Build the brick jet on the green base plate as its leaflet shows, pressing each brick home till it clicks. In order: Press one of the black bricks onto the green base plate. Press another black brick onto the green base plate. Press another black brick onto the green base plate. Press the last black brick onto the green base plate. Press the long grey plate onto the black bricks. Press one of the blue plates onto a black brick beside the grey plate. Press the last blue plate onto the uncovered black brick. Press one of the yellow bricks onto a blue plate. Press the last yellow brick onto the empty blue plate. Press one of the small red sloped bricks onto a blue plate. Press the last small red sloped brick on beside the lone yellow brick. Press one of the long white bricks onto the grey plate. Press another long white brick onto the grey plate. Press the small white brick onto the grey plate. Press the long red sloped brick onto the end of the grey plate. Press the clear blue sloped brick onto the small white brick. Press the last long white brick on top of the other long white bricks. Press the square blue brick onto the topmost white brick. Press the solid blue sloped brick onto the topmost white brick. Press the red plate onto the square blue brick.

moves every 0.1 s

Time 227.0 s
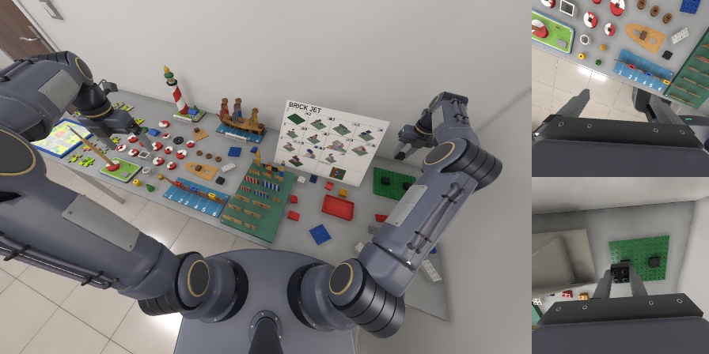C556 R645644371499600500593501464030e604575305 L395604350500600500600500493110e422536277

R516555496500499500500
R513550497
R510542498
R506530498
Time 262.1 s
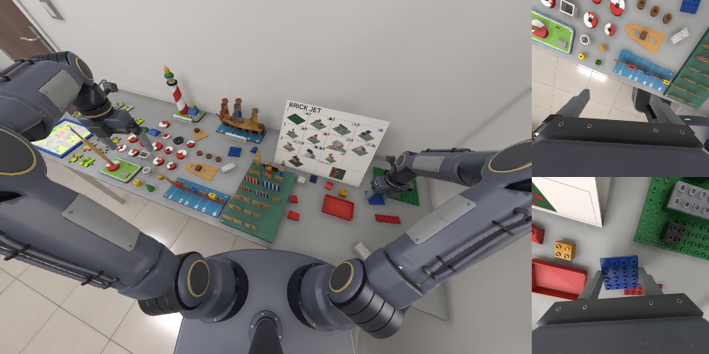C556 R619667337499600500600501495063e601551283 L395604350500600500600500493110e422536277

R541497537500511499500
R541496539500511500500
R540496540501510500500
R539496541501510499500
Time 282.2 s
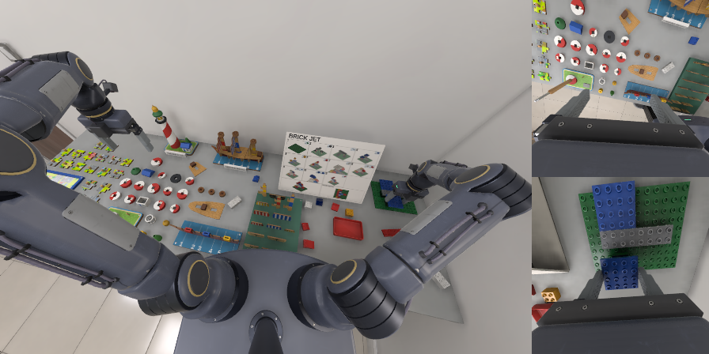C556 R653688341499600499598500481063e617580293 L395604350500600500600500493110e422536277

R500508500501500500500
R499502499
hold
hold
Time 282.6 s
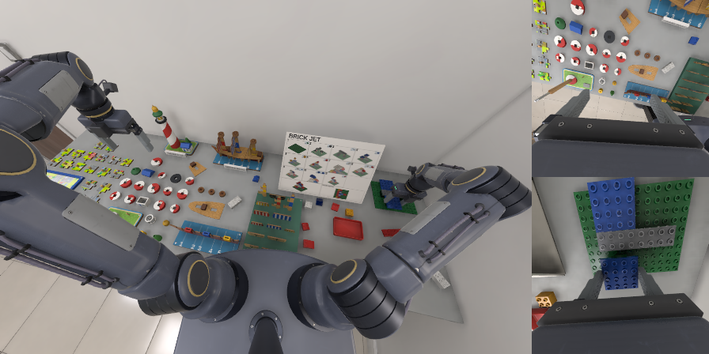C556 R653691341499600500598501481063e618581293 L395604350500600500600500493110e422536277

hold
hold
R499499499
R498499499
hold
R499499500
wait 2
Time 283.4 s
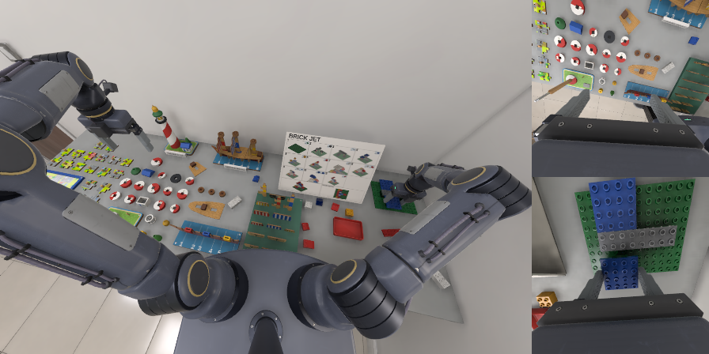C556 R653691341499600500598501481063e618581293 L395604350500600500600500493110e422536277

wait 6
R500496499
R500493500
R500494503
R501497505
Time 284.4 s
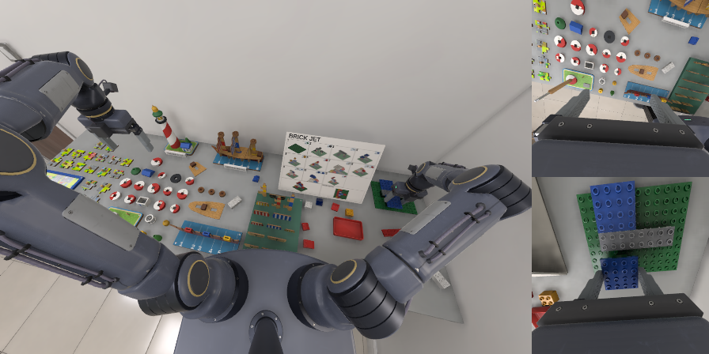C556 R653689342499600500598501481063e617580293 L395604350500600500600500493110e422536277

R501502504
R500505502
R499504500
R500501499
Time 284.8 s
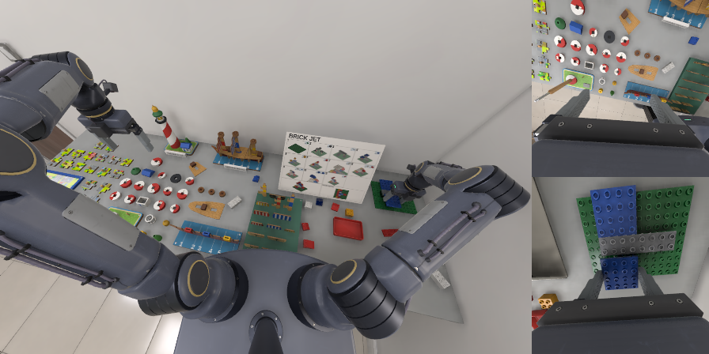C556 R653691343499600500598501481063e617582294 L395604350500600500600500493110e422536277

hold
hold
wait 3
R500502500
R500505500
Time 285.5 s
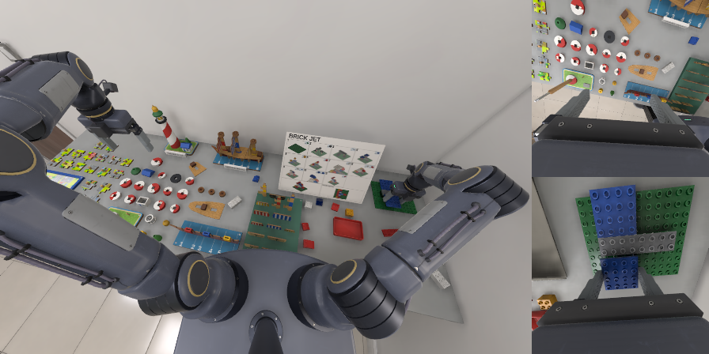C556 R654691343499600500598501481063e618583294 L395604350500600500600500493110e422536277

R500506500
R500504499
R499502499
R499503499
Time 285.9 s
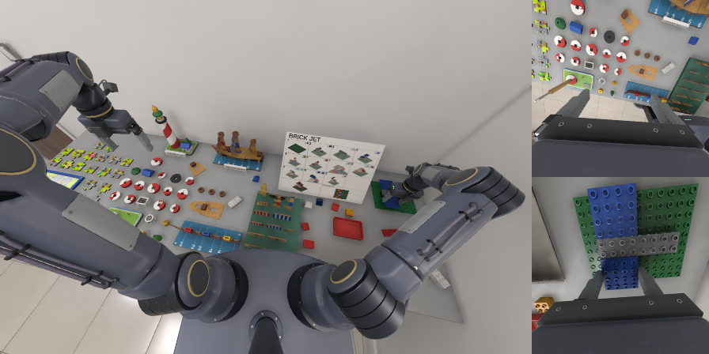C556 R654693343500600500598500481063e618584295 L395604350500600500600500493110e422536277

R499506499
R498508498
R498511498
R498511498
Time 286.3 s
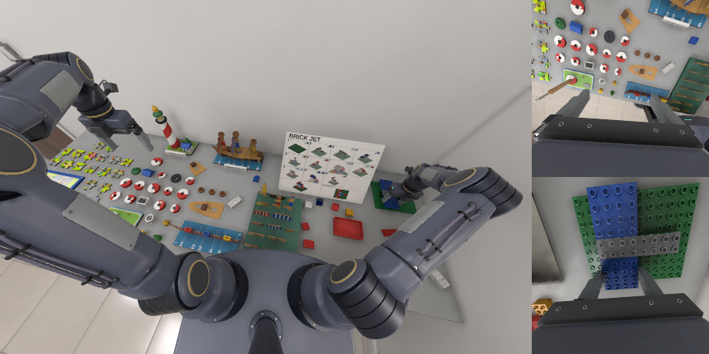C556 R654694344500600500598500481063e618585296 L395605351500600500600500493110e422536278

hold
hold
hold
R499505498
R499500499499500500510
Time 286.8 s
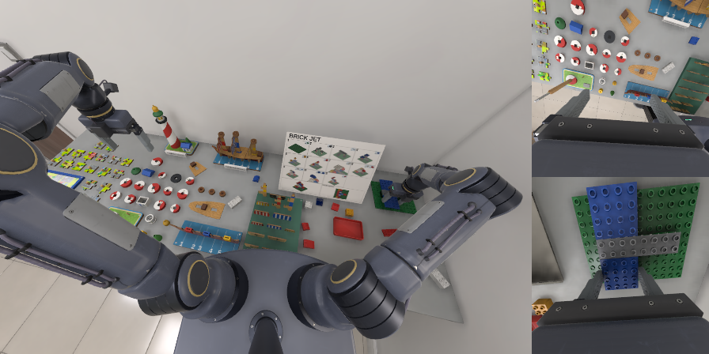C556 R654694343500600500598500481063e618585295 L395605351500600500600500493110e422536278

R499499499499500500508
hold
hold
hold
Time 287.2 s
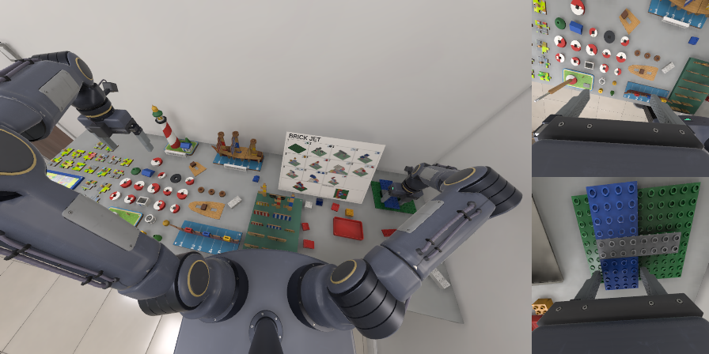C556 R654694343500600499598500481071e618585296 L395604350500600500600500493110e422536277

hold
R500497499
R500492499
R499486496
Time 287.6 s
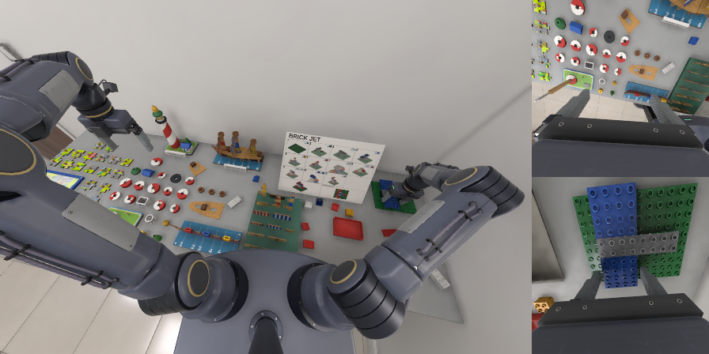C556 R654692343500600499598500481071e617584295 L395604350500600500600500493110e422536277

R496485485501498500500
R494488471501496500475
R491493456500493500500e504475472
R489496446500492500500
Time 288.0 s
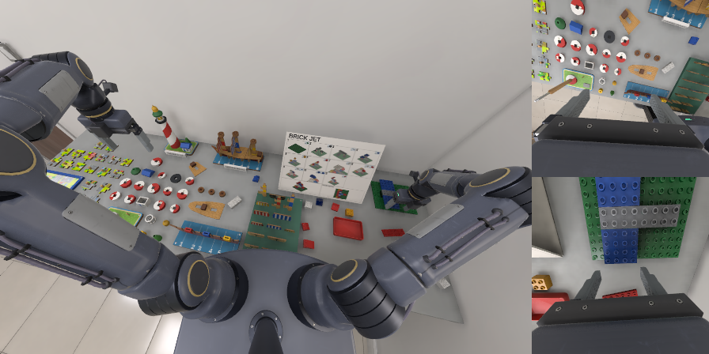C556 R651688330500600500599500488071e618574287 L395604350500600500600500493110e422536277

R488498441500491500500
R487498440500491500500
R487498442499492500500
R488498440499492500500
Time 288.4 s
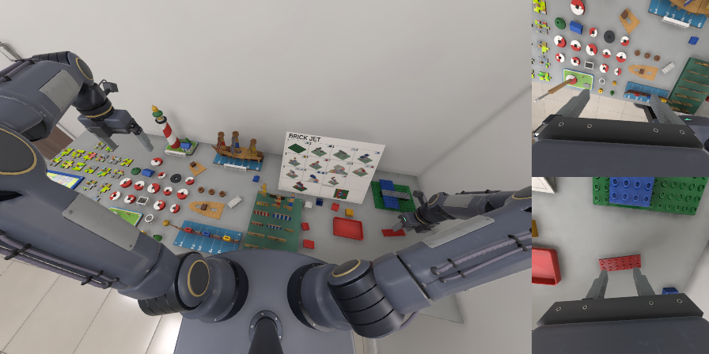C556 R645688305501600500600499500046e617564274 L395604350500600500600500493110e422536278

R488498442500492501500
R488498442500491501500
R488499440500491500500
R488499443500492500500
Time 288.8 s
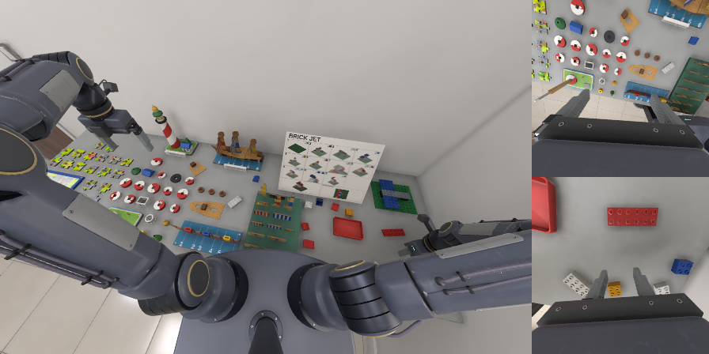C556 R640687281500600500599500513046e616558261 L395604351500600500600500493110e422536278

R490499451500493500500
R492501461500494500500
R495506477
R497510490
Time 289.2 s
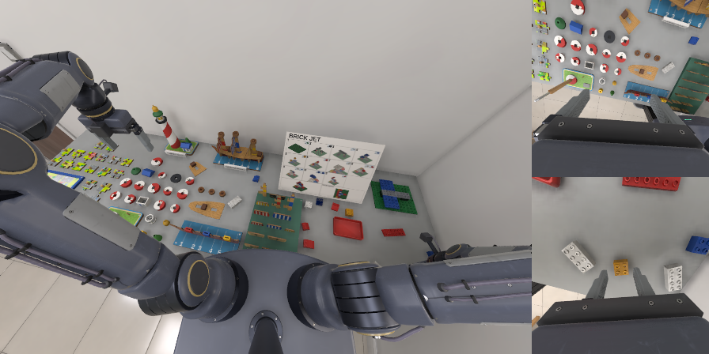C556 R637689268500600501598500519046e615556252 L395604351500600500600500493110e422536278

R499508497499500500500
hold
R500500500500500500500
hold
hold
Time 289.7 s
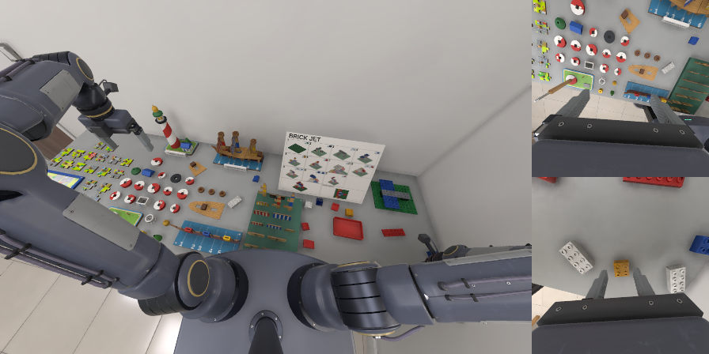C556 R637690268500600500598500519046e617557253 L395604351500600500600500493110e422536278

hold
hold
R500500499
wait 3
R500503499
R501508499
R501513498
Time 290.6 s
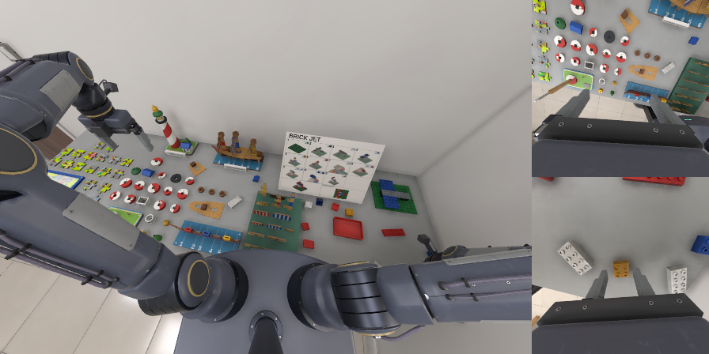C556 R637692268500600500598500519046e618559253 L395604351500600500600500493110e422536278

R501516498
R501514498
R500509499500500500460
R500504500500500500460
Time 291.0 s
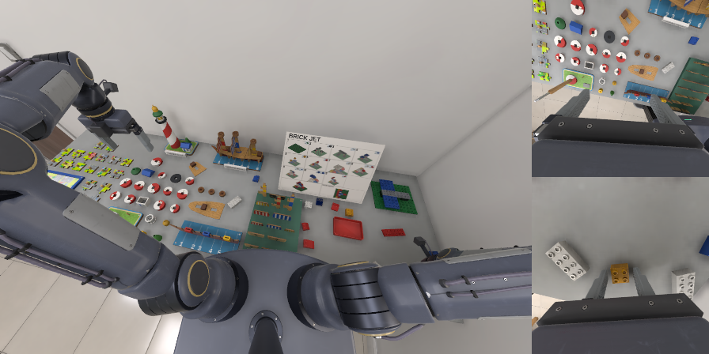C556 R637698267500600500598500519046e621563255 L395604351500600500600500493110e422536278

R499501500500500500460
R499500500500500500464
hold
hold
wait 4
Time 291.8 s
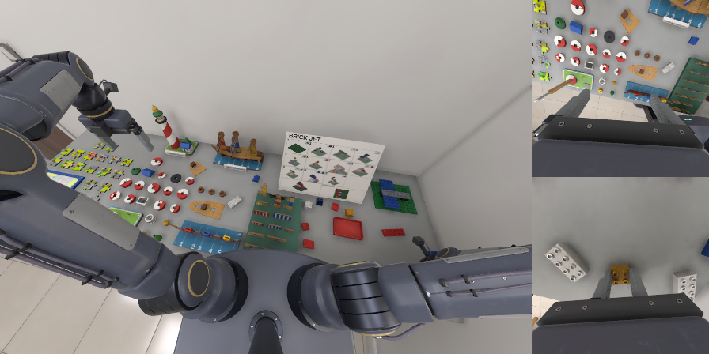C556 R637698268500600500598500519030e621564255 L395604351500600500600500493110e422536278

R500493500
R500487503500501500500
R502486514500503500500
R504489528500504500500
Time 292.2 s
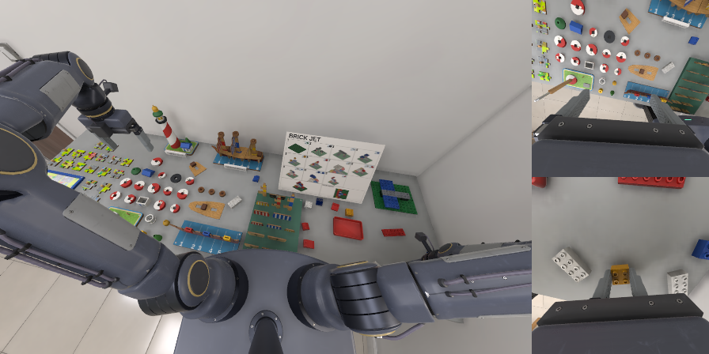C556 R638694272500600500599500517030e619561256 L395604351500600500600500493110e422536278

R507491542500506500500
R508491552500508500500
R508491555500508500500
R508491556501508499500
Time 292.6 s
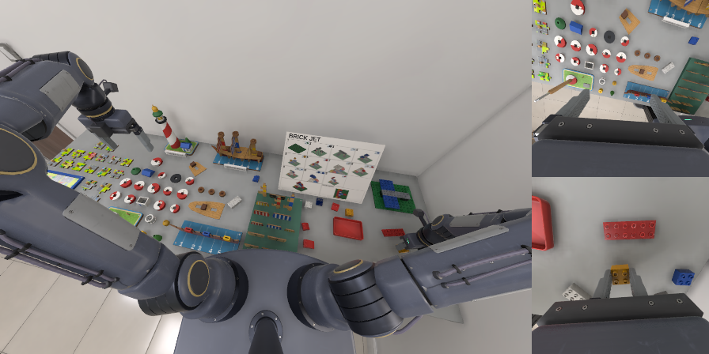C556 R642690293500600499600500506030e618561267 L395604351500600500600500493110e422536278

R508491556501509499500
R508491556501509500500
R509491555500508500500
R509491555500508500500
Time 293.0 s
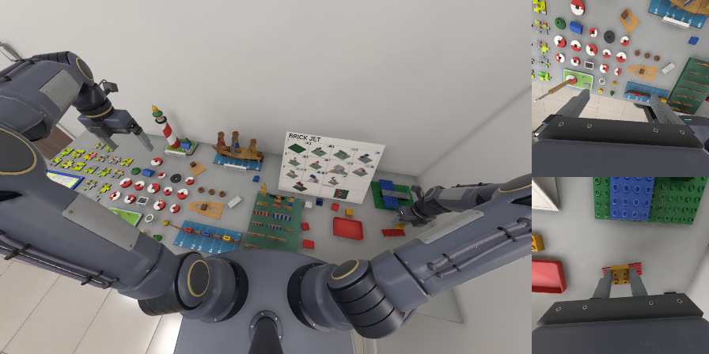C556 R646687317500600500600500494030e616565279 L395604351500600500600500493110e422536278

R508491556500509500500e498517526
R508492553501508500500
R507494544501507500500
R505498533501505499500
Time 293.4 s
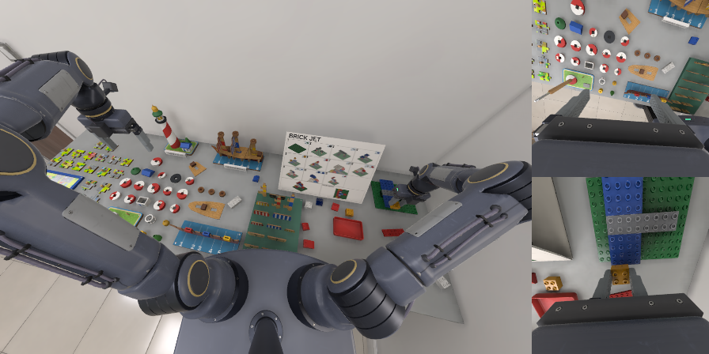C556 R649684337500600500598500482030e615572289 L395604350500600500600500493110e422536277

R502505519500503499500
R500510507
R500508500
hold
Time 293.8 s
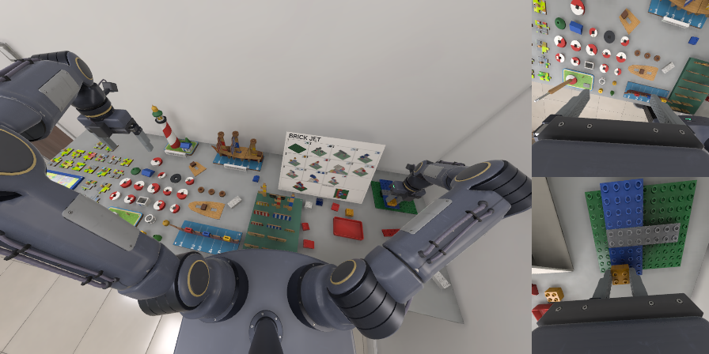C556 R650687341500600500598500481030e615576293 L395604350500600500600500493110e422536277

hold
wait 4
R499500500
R498501500
R498502499
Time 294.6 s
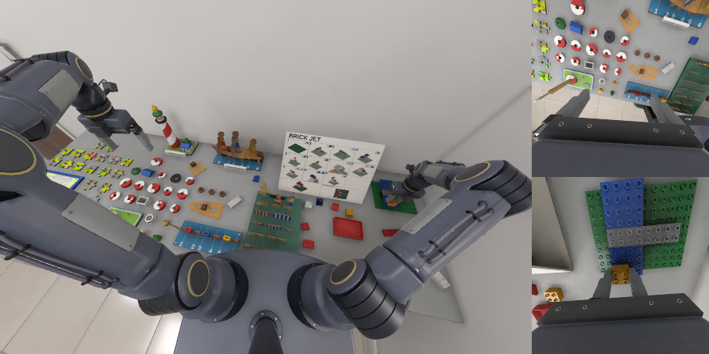C556 R649688341500600500598500481030e615577293 L395604350500600500600500493110e422536277

R498502499
R499502499
R500502499
R500503499
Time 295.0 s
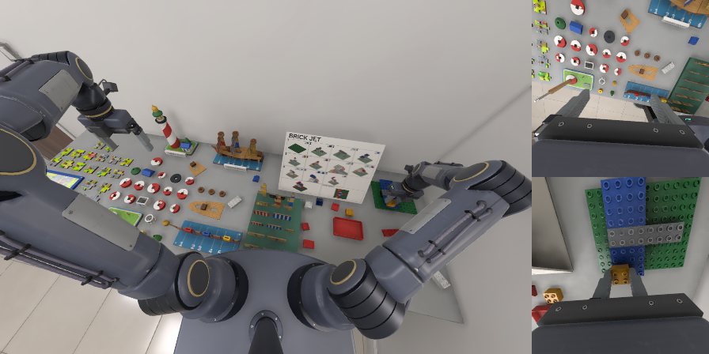C556 R649689341500600500598500481030e615577293 L395604350500600500600500493110e422536277

R500503499
R499505499
R499507498
R499509498
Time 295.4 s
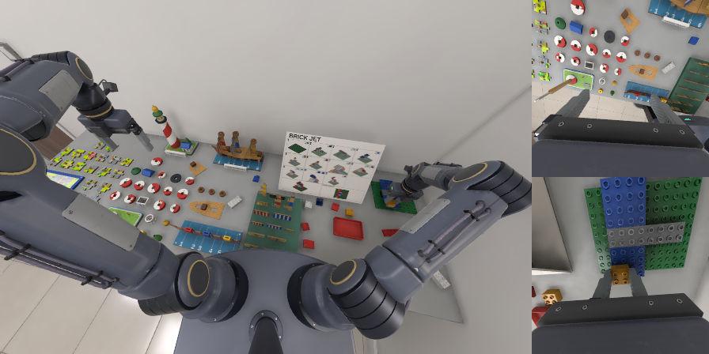C556 R649690341501600500598499481030e616578294 L395604351500600500600500493110e422536278

R499509498500500501500
hold
R499508498
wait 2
R499503499
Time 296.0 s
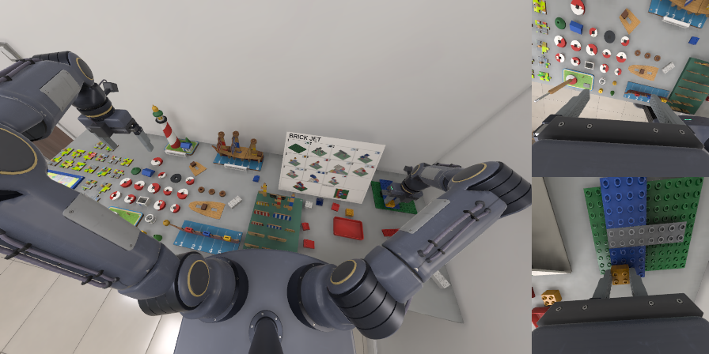C556 R650690341501600500598500481030e616578294 L395605351500600500600500493110e422536278

R500500499500500501510
R500499499500500501509
hold
hold
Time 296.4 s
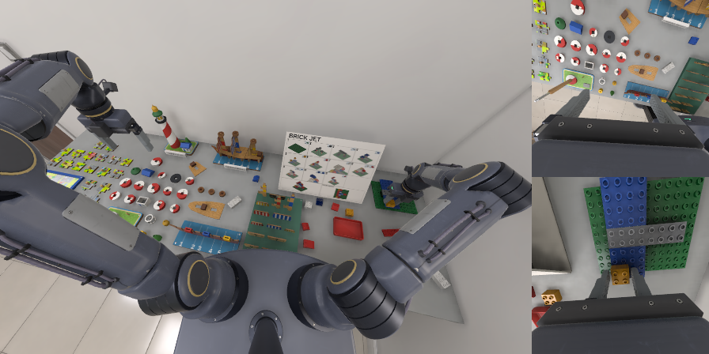C556 R649690341500600500598500481039e616578293 L395604350500600500600500493110e422536277

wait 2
R499498499
R499494499
R499487499
R494479499
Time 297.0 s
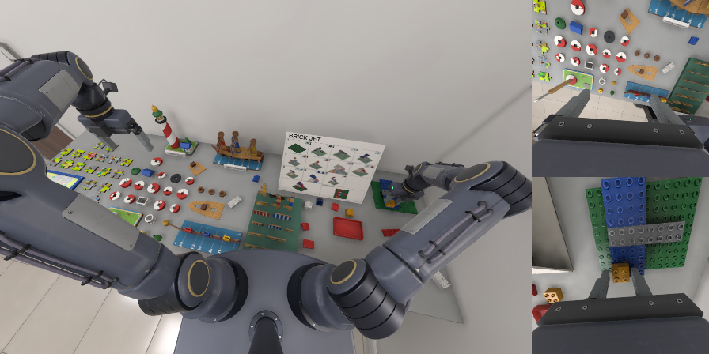C556 R649688340500600500598500481039e616577293 L395604350500600500600500493110e422536277

R488474498500501500506
R475483496
R463494495500501500500
R453504493500501500500
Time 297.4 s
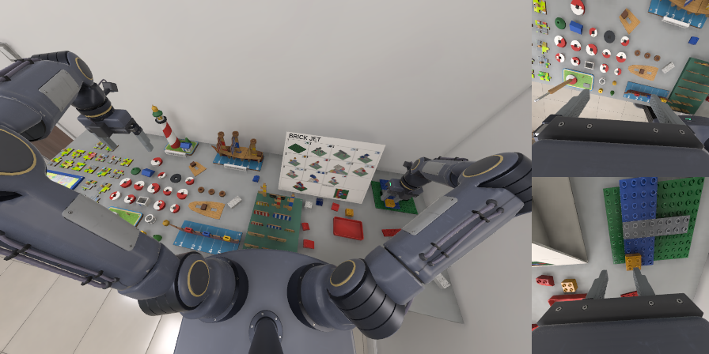C556 R640681340500600500598500480045e611568291 L395604350500600500600500493110e422536277

R448506493
R448508492500501500500
R447509493500501500500
R447509492500502500500
